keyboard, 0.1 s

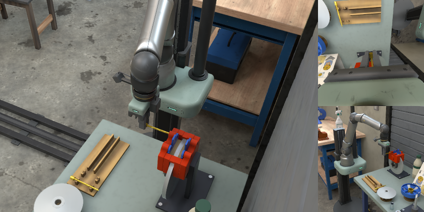R -9 860 754, 0 100 0, 42 0 91, 11. Camera 1096, 3 72 69, 100 -4 0

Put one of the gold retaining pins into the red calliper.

> d6 s3 x10
